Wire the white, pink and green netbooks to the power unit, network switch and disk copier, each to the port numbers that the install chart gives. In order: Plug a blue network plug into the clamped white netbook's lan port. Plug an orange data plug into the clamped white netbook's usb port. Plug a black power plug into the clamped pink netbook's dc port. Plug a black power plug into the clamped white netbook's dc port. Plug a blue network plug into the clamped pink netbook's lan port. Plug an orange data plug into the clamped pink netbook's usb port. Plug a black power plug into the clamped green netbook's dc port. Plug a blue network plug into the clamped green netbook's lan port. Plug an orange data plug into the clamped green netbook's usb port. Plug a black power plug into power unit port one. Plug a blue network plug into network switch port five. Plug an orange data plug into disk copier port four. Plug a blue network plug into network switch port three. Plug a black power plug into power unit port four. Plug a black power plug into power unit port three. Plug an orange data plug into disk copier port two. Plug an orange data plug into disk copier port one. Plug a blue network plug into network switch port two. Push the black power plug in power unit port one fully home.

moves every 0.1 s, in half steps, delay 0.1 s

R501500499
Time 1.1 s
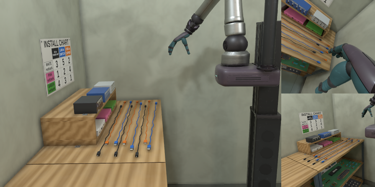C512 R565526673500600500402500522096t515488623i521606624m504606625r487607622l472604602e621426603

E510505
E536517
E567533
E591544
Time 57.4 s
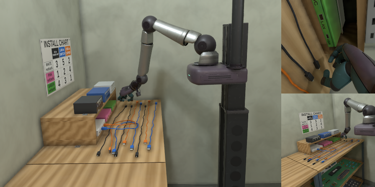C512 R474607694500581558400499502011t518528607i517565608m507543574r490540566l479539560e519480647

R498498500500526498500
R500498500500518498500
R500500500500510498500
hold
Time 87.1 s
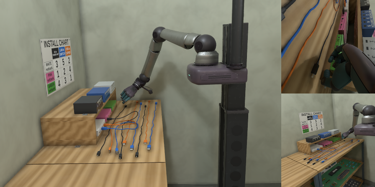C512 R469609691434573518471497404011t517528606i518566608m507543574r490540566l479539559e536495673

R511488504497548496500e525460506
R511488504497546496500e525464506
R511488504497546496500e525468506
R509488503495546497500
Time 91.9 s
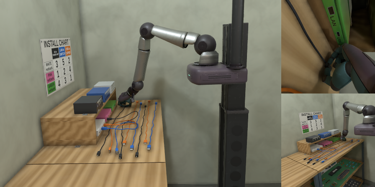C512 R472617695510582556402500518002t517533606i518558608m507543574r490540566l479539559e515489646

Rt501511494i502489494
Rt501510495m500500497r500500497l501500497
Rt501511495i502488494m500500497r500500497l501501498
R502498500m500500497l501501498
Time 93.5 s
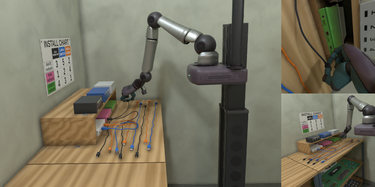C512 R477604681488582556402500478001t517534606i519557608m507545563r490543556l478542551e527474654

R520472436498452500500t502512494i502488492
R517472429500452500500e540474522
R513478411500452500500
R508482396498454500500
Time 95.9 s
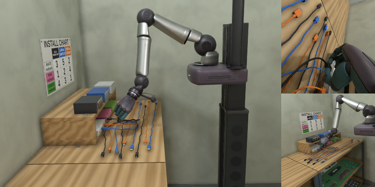C512 R470600558445583507487500401002t517534606i518557608m507546562r490543556l478542551e511474614

R458534450498486500500e475558498
R457536460498488500500t502507497i502492495e476560502
R457532470t501508496e479558509
R456526480500494500500t501507497e484550513
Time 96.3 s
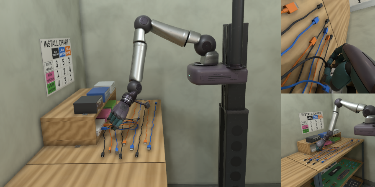C512 R463606551444583503493499400002t518534606i519557608m507546563r490543556l478542551e508481613

R460518490t501505498i501494496e488542516
R467508497
R480504501
Rt500505498
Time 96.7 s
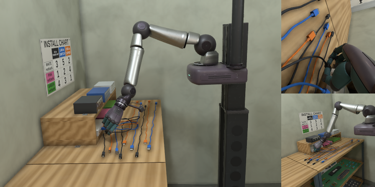C512 R457609548444583502495499400002t518534606i519557608m507546563r490543556l478542551e506488615

hold
R502498502
hold
hold
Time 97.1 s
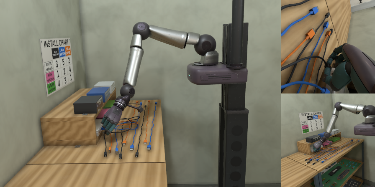C512 R456609548444583502495499400002t518534606i519557608m507546563r490543556l478542551e505489616

hold
hold
R503496504
hold
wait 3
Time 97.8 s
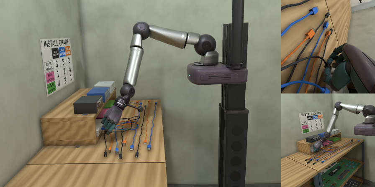C512 R456609549444583502495499400002t518534606i519557608m507546563r490543556l478542551e506489616

R496498501500500502500
R490498502
R486498502501500504500
R486498502
R488498502
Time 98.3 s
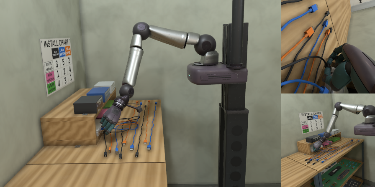C512 R454609549443582502495499400002t518534606i519557608m507546563r490543556l478542551e505489616

R490498502
R492498501
R492498501
R492498501
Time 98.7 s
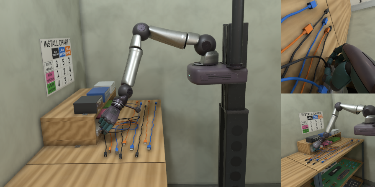C512 R452609549443582502495500400002t518534606i519557608m507546563r490543556l478542551e505490616

R492498503
Rt501505498
R494498503t501507497i501493496
Rt501508497i501492495
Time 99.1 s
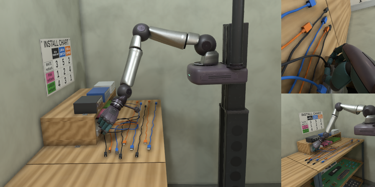C512 R451609549443582502495499400002t519534606i519557607m507546563r490543556l478542551e505491617

Rt500509496i501491495
Rt500511495i501489494
Rt501512494i502488493
Rt502520489i504482488m500499501r500500501
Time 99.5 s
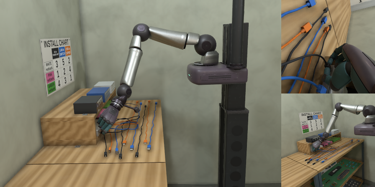C512 R451609549443582502496499400002t519534606i518557607m507546563r490543556l478542551e505491617

R494498503t503528480i506475479l500500501
R492498503500498500500t503529479i506474477
R490498504t503530478i506473477m500500499r500500499
R488496504l501500499
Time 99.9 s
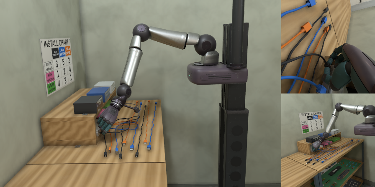C512 R451609549443582502496500400001t519535606i519557608m507545564r490543557l478542552e505492617

R486496504498498502500
R486496504
R484496504498498502500
R483494505500498502500
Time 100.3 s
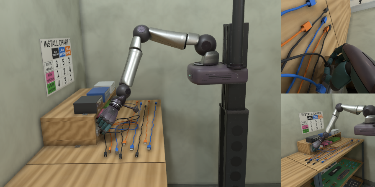C512 R450609549443582501497499400001t519535606i519557608m507545563r490543556l478542551e505493620

R481494505
R480494503500498502500
R482496503
R484494502498498500500
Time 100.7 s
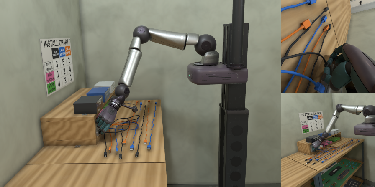C512 R449609549443582500499500400001t520535606i519557608m507545563r490543556l478542551e505494621

hold
R482494503
R482494503500500502500
R484494502
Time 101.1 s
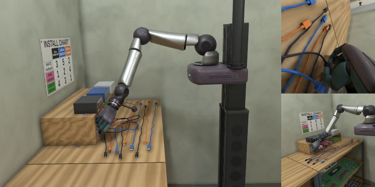C512 R449609549443582499500499400001t521535606i519557608m507545563r490543556l478542551e505496624

hold
hold
R492496501t501524484i505477484
R500498502t500509496i501491496
R502498502500500500500t500499500i500501500
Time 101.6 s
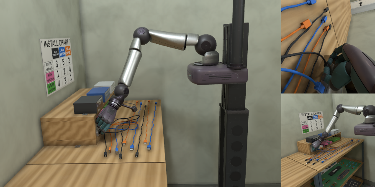C512 R449609549443582500500499400001t521535606i519557608m507545563r490543556l478542551e505496624

Rt500497500i500503500
R508488501t501494501i500506500
R518478501t498492501i499509500m500499505r500498504l500498504
R535468503500502500500t497495500i499506500m500498507r500499504l500499503
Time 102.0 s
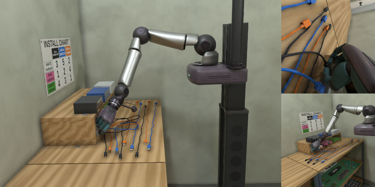C512 R449608549443582500500499400005t521532607i518560608m507545563r490543556l478542551e505495623

R548464509500506500500t497499499m500498508r500498507l501498505
R568460520500512500500m499500506l500499503
R584460536500518500500m499501504r500500504
R592462561500526500500r500500502l500500502
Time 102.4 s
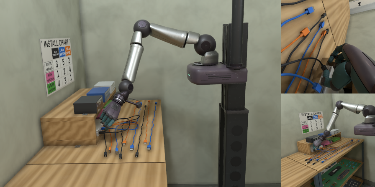C512 R456603550443582501497499400011t518528606i517566608m507543571r490540563l479539556e507484618

R586470586500532502500m500500502r500500502e531426481
R568480611502538500500m500500501l501500502e528448508
R550490626502540500500r500500502
R537496634502540500500r500500501l500500502
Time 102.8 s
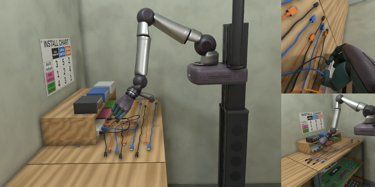C512 R470598562444582510481499402011t518528606i517566608m506543574r490540565l478539558e513471614

R533500635502540500500l500500501
R533500635500540500500
R533502635500540500500
R533500635500540502500e519496560
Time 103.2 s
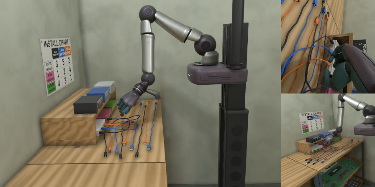C512 R476597586448582523458500409011t518528606i517566608m506543574r490540566l479539559e516468621

R531500635502540500500e521498559
R531500635502540500500
R529500633502538500500
R531502633500538500500
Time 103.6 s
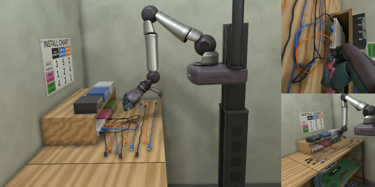C512 R481597609455582535438500421011t518528606i517566608m506543574r490540566l479539559e519467632

R531500635500538500500
R531500635500540500500
R531500635502540500500e533498554
R531500635502540500500e535500553
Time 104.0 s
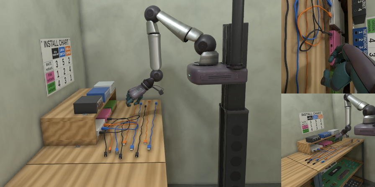C512 R486598632464582544423500437011t518528606i517566608m506543574r490540566l479539559e524466641

R529500635502540500500e536500551
R529500635502540502500
R529500633500540502500
R531500635500540500500
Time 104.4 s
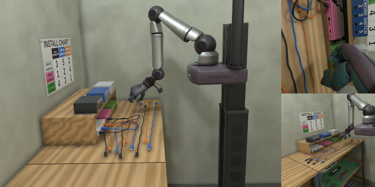C512 R491598655475582552410500456011t518528606i517566608m506543574r490540566l479539559e530466650

R531500635500540500500
R529500635502540500500
R529502633502538500500e528508534
R526514630502536500500
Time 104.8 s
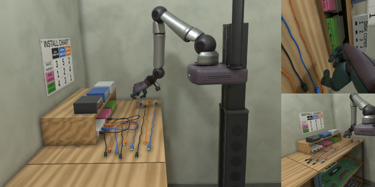C512 R496598678487582556402500478011t518528606i517566608m506543574r490540566l479539559e535466657

R523526622500534500500
R518538602500528500500
R511540581500524500500
R509534555502516500500
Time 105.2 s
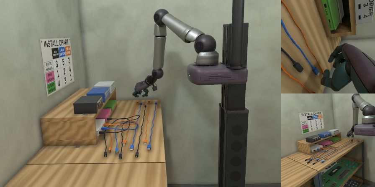C512 R500602699499582557400500498011t518528606i517566608m506543574r490540566l479539559e537471663

R506526538502512500500
R505514519
hold
hold
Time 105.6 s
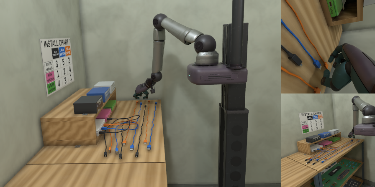C512 R501607707504582558400500507011t518528606i517566608m506543574r490540566l479539559e536477665

hold
hold
hold
R499500496
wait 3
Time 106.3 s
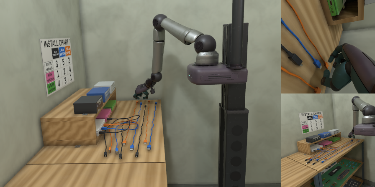C512 R501608707504582558400500507011t518528606i517566608m506543574r490540566l479539559e536477665

R502498498
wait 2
R500508498
R498520498
R495534497
R495540497500502500500
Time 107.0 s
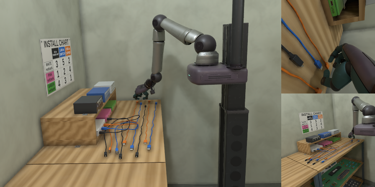C512 R500609707504582558400500507011t518528606i517566608m506543574r490540566l479539559e535478666

R497536496
R500528498
R502522498e500522510
R502518498
